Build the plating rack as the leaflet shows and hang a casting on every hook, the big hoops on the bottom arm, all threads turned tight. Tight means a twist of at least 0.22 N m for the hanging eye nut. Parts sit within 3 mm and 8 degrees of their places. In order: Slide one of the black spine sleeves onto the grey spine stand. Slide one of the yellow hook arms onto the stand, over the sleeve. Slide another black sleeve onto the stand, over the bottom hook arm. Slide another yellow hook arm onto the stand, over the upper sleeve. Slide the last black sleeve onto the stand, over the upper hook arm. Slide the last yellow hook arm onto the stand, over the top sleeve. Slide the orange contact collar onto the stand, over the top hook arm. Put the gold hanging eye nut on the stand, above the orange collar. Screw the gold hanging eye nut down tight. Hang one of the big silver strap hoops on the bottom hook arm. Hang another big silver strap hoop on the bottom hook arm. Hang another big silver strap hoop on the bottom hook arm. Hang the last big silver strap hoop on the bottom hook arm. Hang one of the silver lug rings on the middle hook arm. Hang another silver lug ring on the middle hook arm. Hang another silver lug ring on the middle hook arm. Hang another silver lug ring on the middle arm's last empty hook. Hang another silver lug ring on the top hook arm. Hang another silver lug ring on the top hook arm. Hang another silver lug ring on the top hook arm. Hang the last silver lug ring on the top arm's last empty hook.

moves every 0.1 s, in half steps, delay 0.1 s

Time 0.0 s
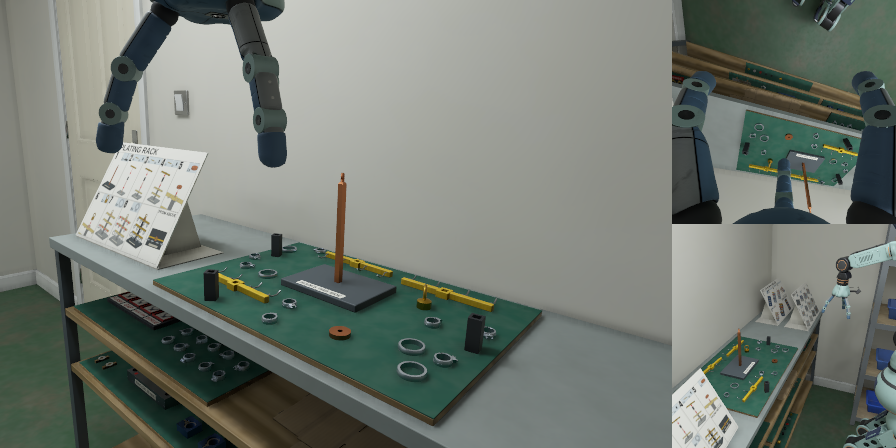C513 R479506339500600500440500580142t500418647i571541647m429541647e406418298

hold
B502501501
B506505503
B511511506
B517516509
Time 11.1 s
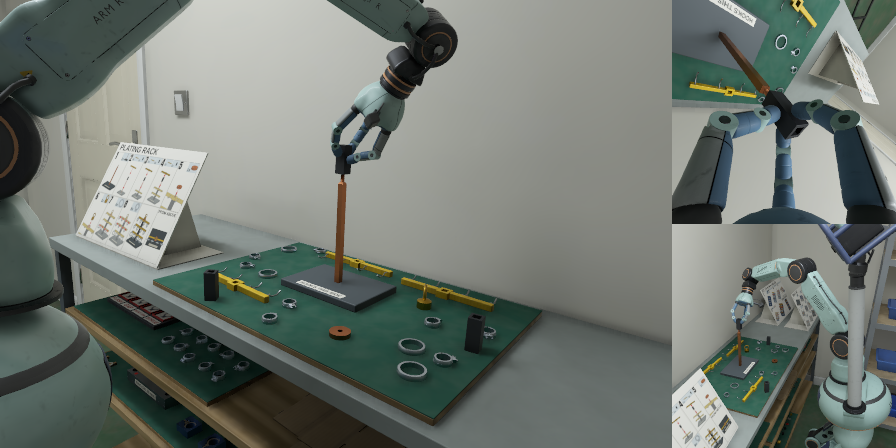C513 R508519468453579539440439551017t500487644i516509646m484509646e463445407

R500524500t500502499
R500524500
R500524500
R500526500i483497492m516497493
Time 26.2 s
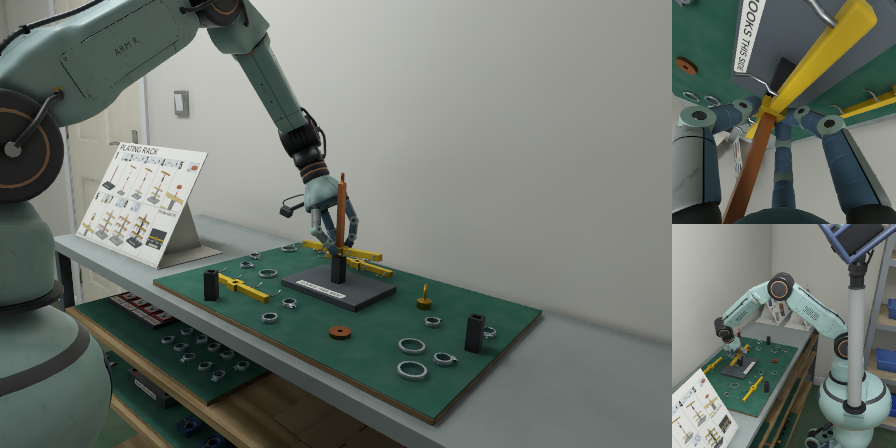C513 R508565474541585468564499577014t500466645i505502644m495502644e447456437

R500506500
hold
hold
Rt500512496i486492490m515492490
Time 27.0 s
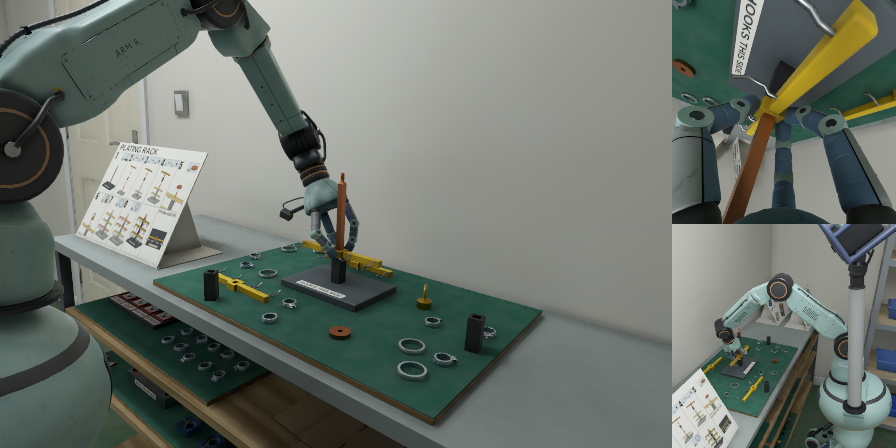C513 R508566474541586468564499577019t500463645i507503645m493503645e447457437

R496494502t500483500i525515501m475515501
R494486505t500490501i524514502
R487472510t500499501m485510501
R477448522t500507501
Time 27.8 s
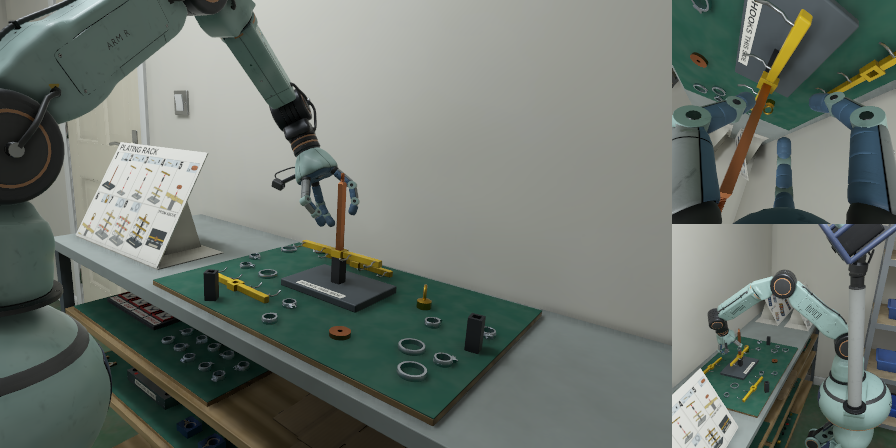C513 R503550483542585468566496575062t500459646i533519646m467519646e442452436

R566482537519544475500
R592498507524554466500
R608510475528558462500
R608516442529554464500
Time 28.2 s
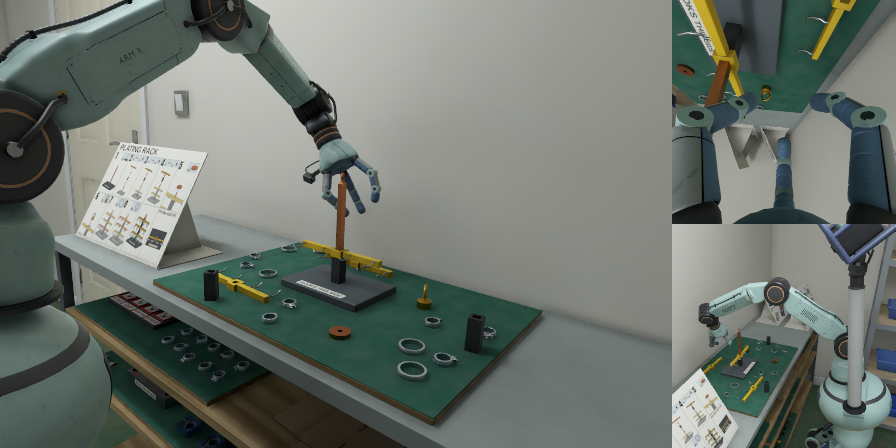C513 R519546488547582466584471546062t500461647i534520646m467519646e447461440

R601518419528548467500
R589518402526544470500
R577518392524540471500
R569518385523534474500
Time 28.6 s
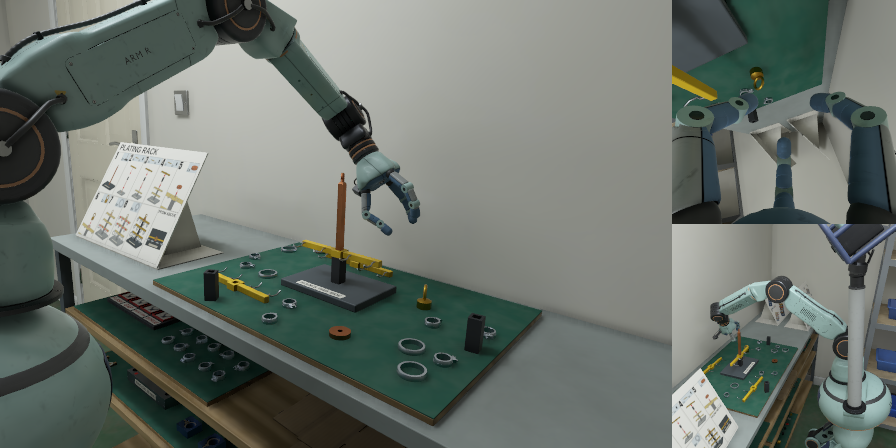C513 R540550469552577463584446506062t500461647i534520646m467519646e456462435

R559518381522532476500
R548520377520530477500
R540524375518528478500
R531530374517524481500
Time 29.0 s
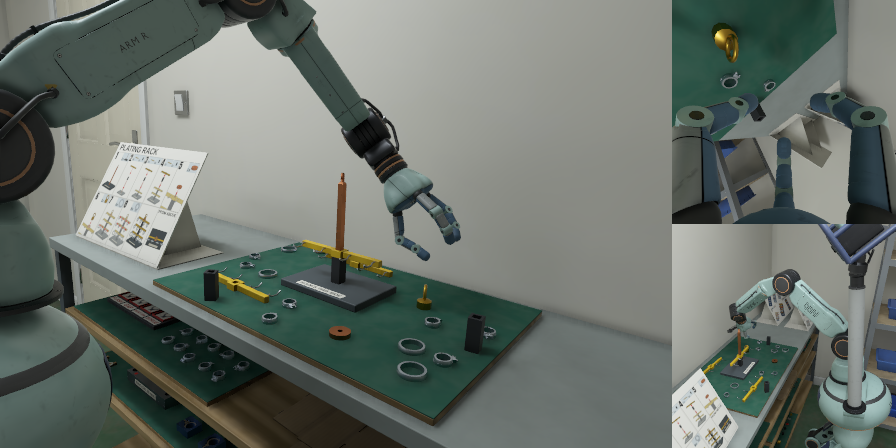C513 R553555439558573462568432474062t500461647i534520646m467519646e463455422

R523534381513518485500
R512536399508512489500
R503534423505508496500
R499528447
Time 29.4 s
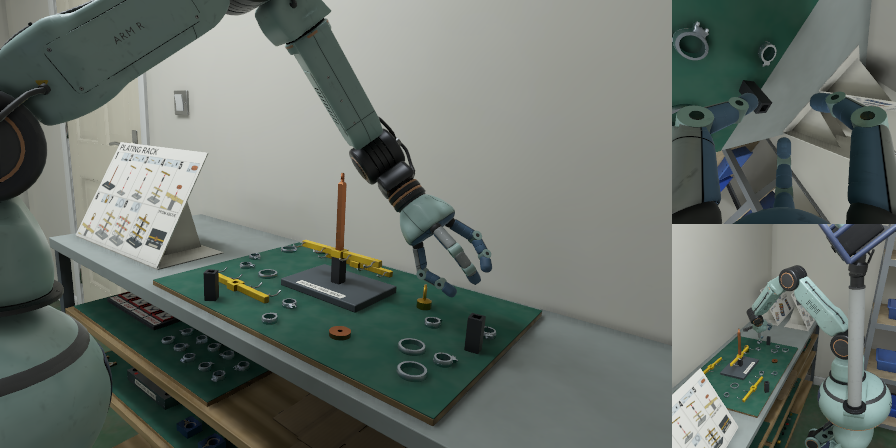C513 R557562419559571462560429462062t500461647i534520646m467519646e467454415

R497520470
R498510487
R498502496
hold
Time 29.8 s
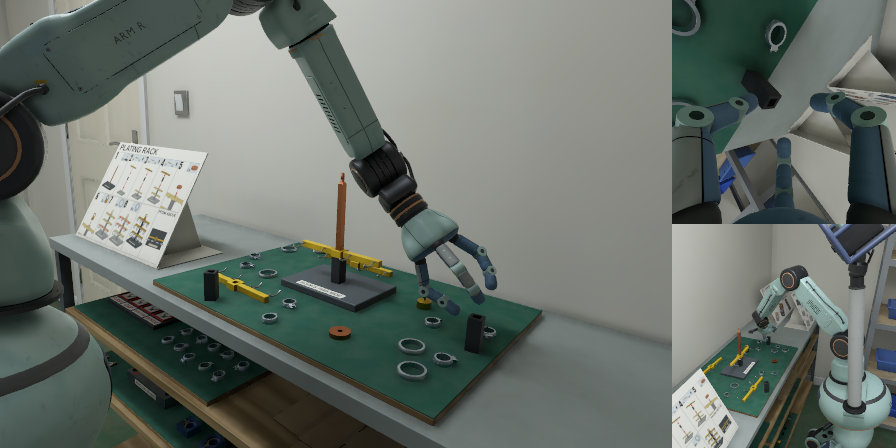C513 R556565413559571461560429462062t500461647i534520646m467519646e469454412

hold
Rt500505500i496498500m504498500
hold
Rt500505500i496498500m504498500
Rt500504500i496498500m504498500
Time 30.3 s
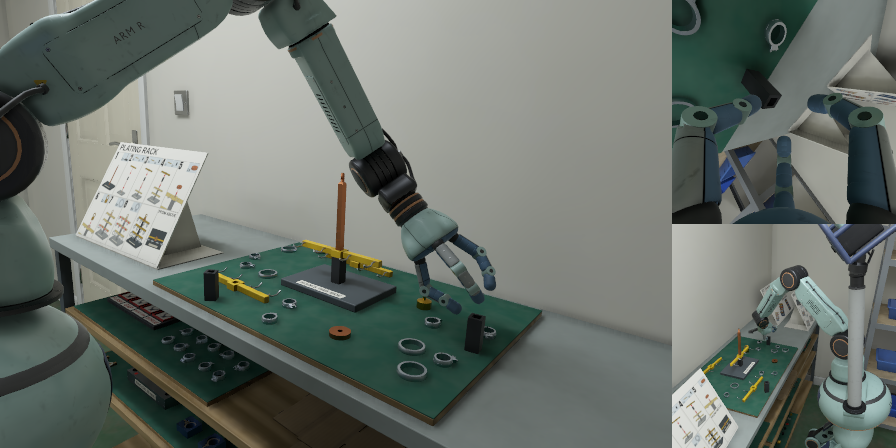C513 R556565413559571461560429462054t500465647i531518646m470518646e469454412

hold
Rt500510497i488493496m512493496
Rt500503499i496497499m504498499
Rt500508498i490494497m510494497
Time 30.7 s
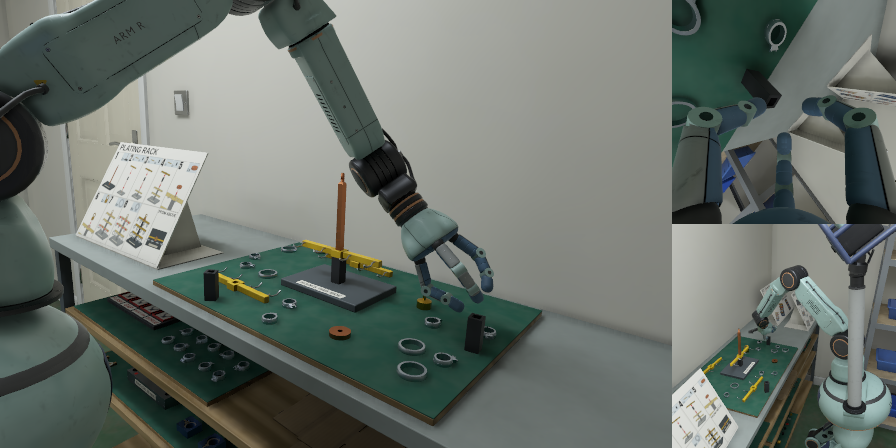C513 R556565413559571461560429462036t500473645i522513644m478513644e469454412

Rt500496502i505503502m495503502
Ri505503502
hold
hold
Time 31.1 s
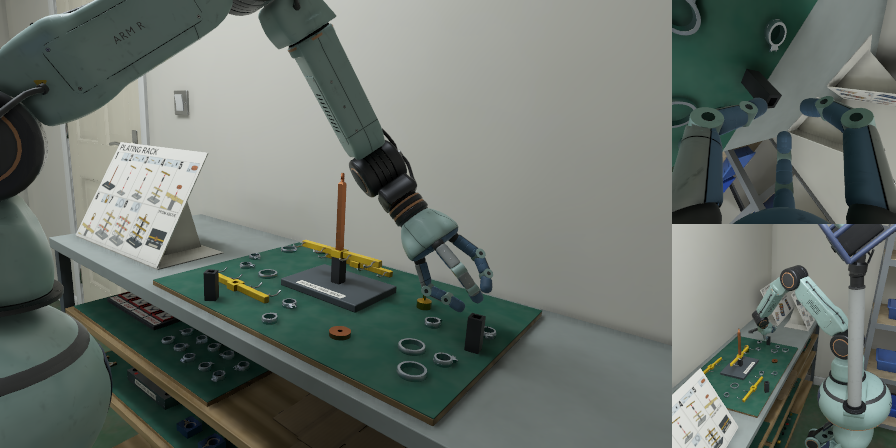C513 R556565413559571461560429462042t500470647i525515646m475515646e469454412

Rt500499500
R500504500
R499520498
R498536496502498499500
R499544498
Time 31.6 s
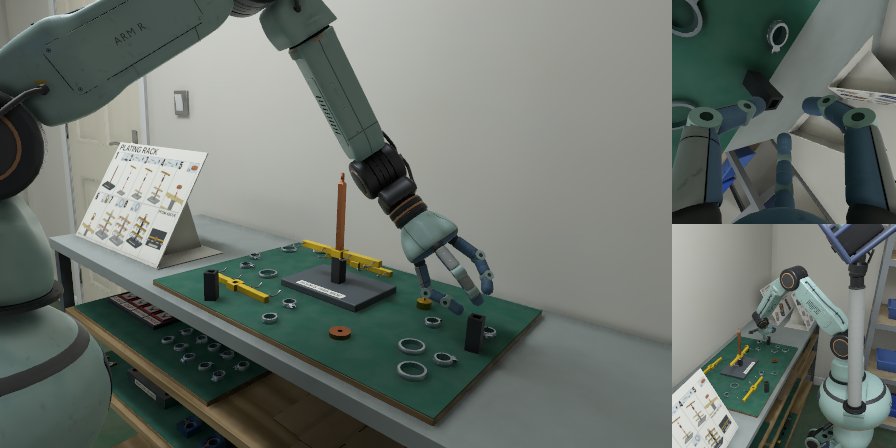C513 R556568413559571462560429462045t500469647i526515646m473516646e471456413

R499546498
R500534500
R500520500
R498510501
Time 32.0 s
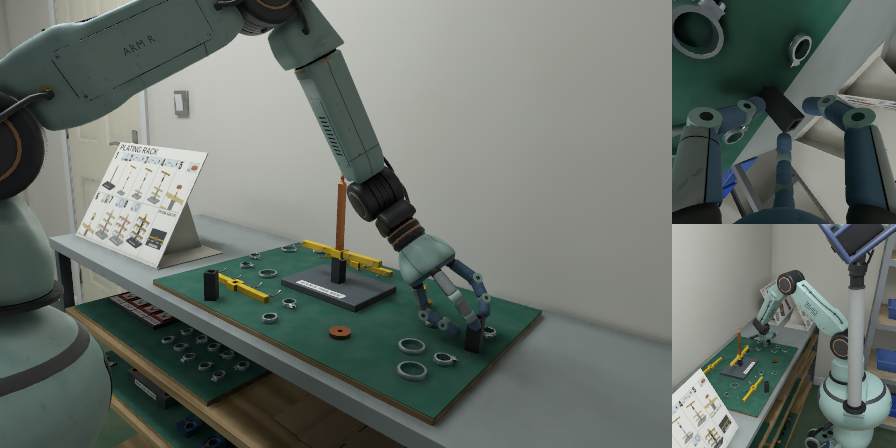C513 R556576412560571462560429462046t500469647i526515646m473516646e473461414

hold
hold
hold
Rt500512500i490494500m509494500
hold
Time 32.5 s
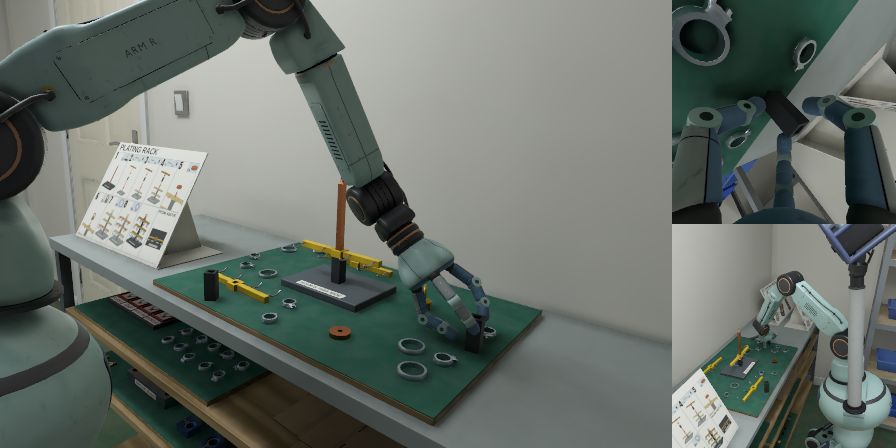C513 R556577412560571462560430462045t500469647i526515646m474516646e474461415

Rt500511500i490494500m510494500
Ri495497500m504498500
Ri499500500
Rt500503498i495498497m504498498
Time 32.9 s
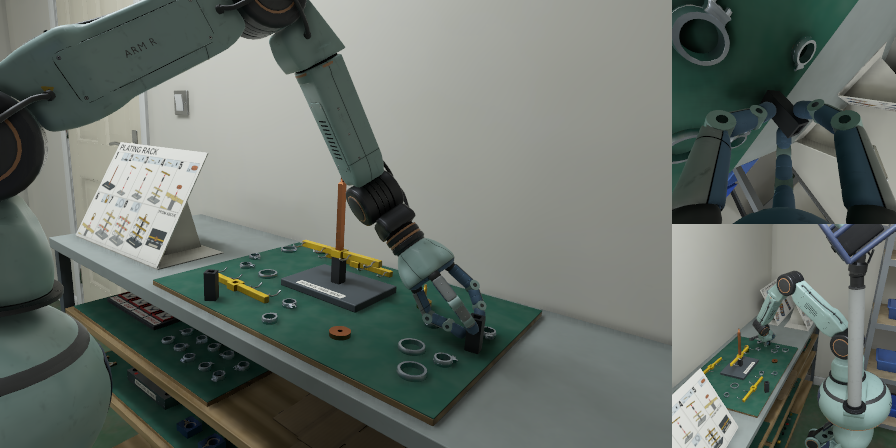C513 R556577412560571462560430462023t500482647i518510647m482510647e474461415

R500494500t500506497i491495495m508496496
R502480499t500507496i488494494m511494494
R498458501t500508496i486493493m514493493
R492432506502502499500t500506497
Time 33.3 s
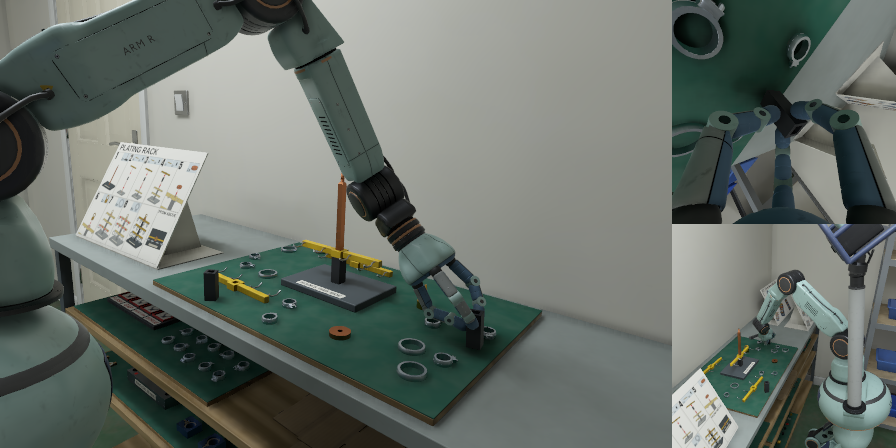C513 R556574412560571462560430462017t500487644i516507646m483508645e473460414

R482414522504508498500i486495493m514495494
R464404541504512500500t500504498
R451402555507514501500m514496494
R442406563507514501500
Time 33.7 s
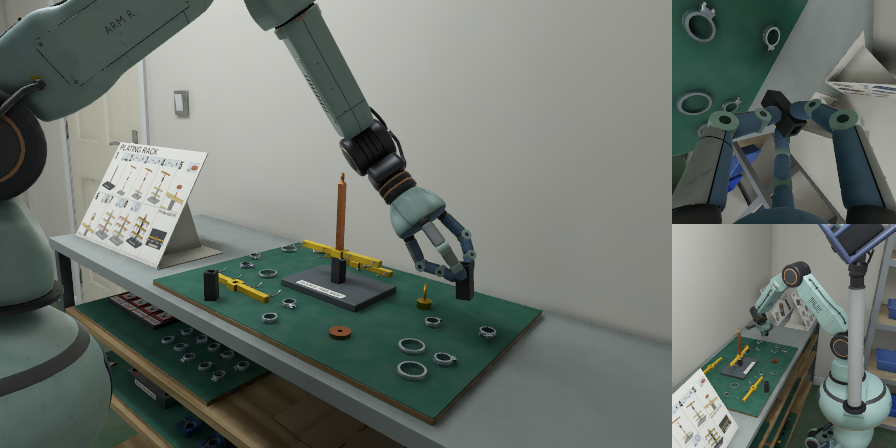C513 R550555419558572461557430456016t500488644i516507645m483507645e463449412

R438410569505514502500
R434412571505514502500i485496493
R434416571505512502500
R431418577504510500500
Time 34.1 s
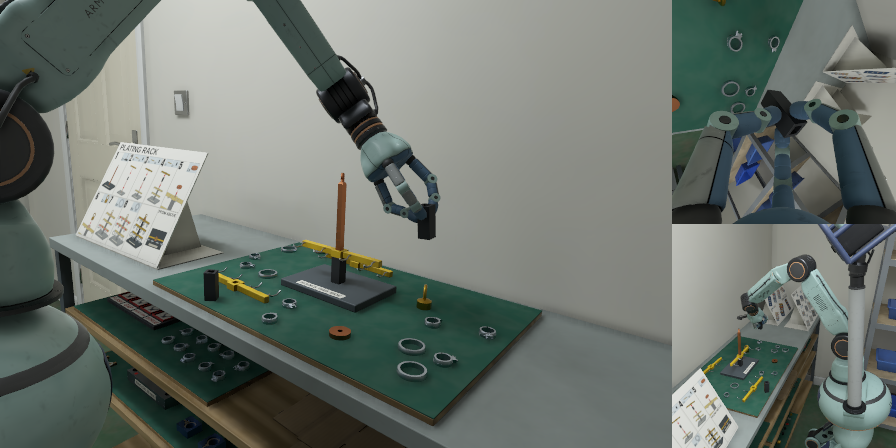C513 R534533436553574460552433446016t500488644i516507645m483507645e447437413

R430424580503508501500
R426428582499504503500m515497493
R427438584497500504500i485497493
R426448586496496506500
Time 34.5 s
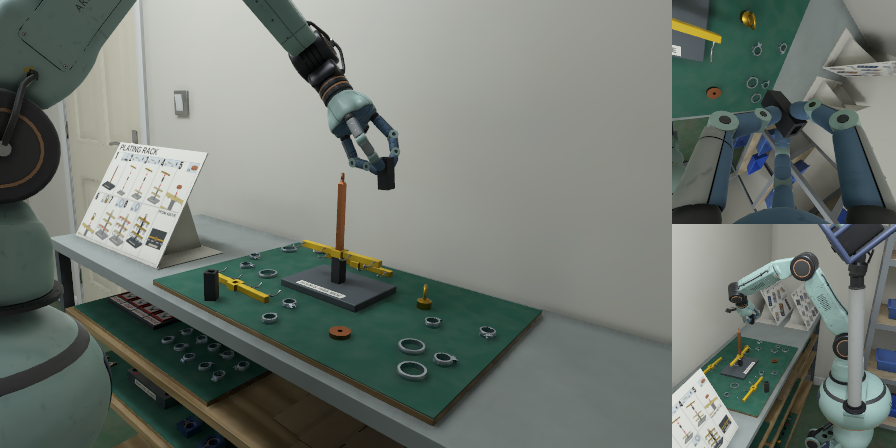C513 R520518451552575459551434444016t500488644i516507645m483508645e440435415

R429462585494492507500t500503499
R441484572494492505500
R459500553493494503500i484497493
R474508534495496503500
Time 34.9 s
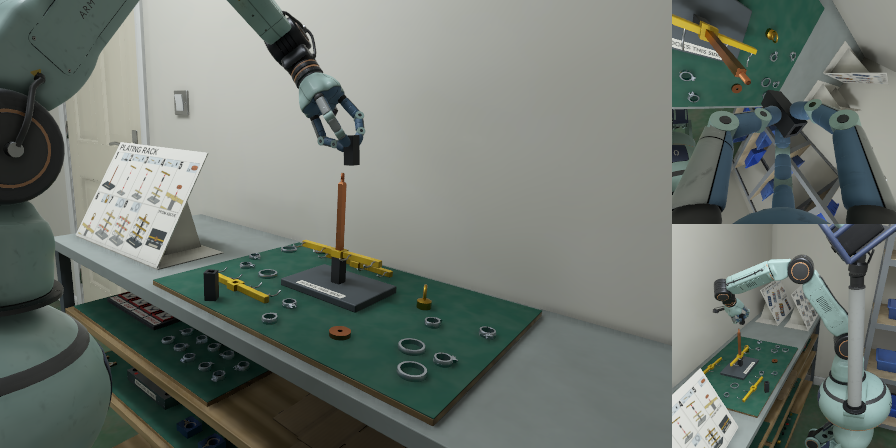C513 R505512469551575458557434451016t500488644i516507645m483508645e435437423

R487508519
hold
hold
hold
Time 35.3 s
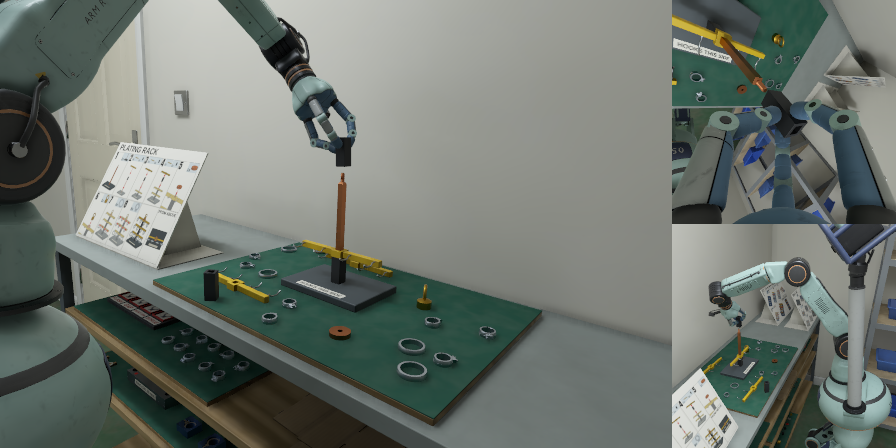C513 R504513472551575458557434452016t500488644i516507646m483508645e435439424

hold
R502508499505502506500i484497492m516497493
R504518500510504513500
R504522500t500502499
R502524499m515497493
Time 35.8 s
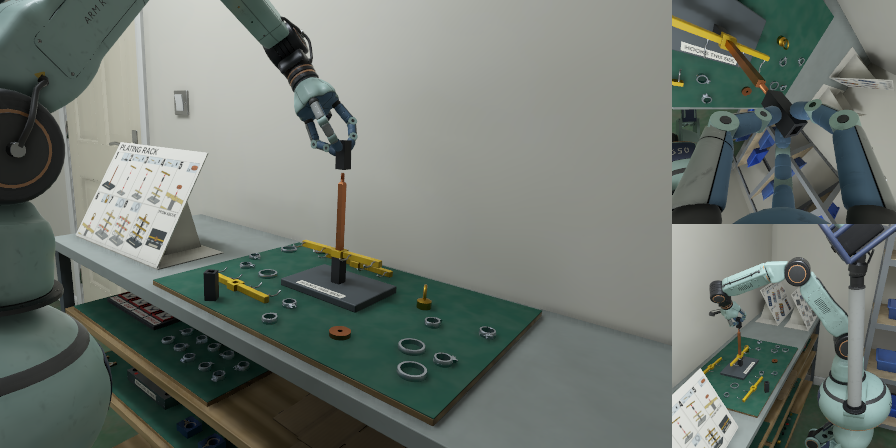C513 R504515472547579460559438448016t500488644i516507645m483508645e436439424

R500524500
R500524500
R500526500m516497493
R500526500
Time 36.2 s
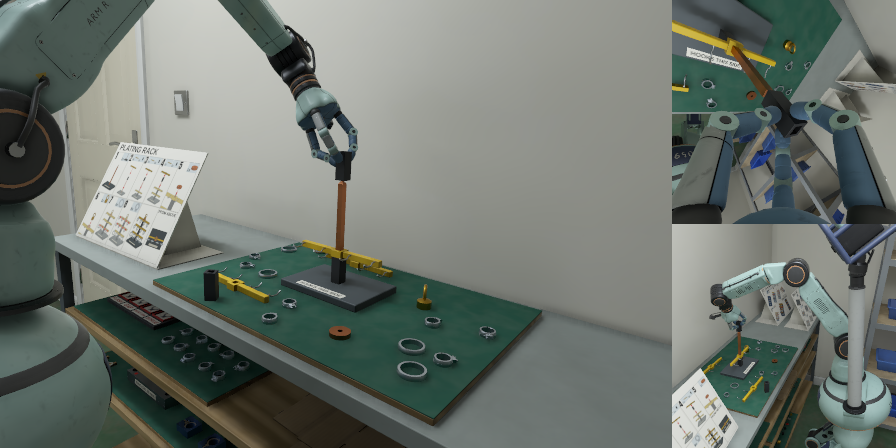C513 R504520472546579460560439448016t500488644i516507645m483508645e437440425

R499524498
R499528498
R500540500
R500556500
